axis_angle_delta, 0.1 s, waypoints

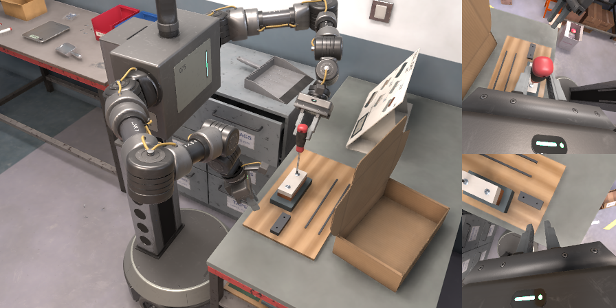R 462 -224 148, 37 22 -90, 53 -85 1, 22. L 504 27 242, -3 -73 -69, -100 4 0, 32. Base. Camera 813 -1037 1114, -35 66 -66, 88 47 0

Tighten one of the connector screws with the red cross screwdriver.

right position: 0.2 0.0 0.0; rotation: -0.08 0.52 -0.85 0.4
left position: 0.1 0.0 -0.4; rotation: 0.14 0.05 -0.99 3.1; gripper: 2.0
base: -0.1 0.0 0.0
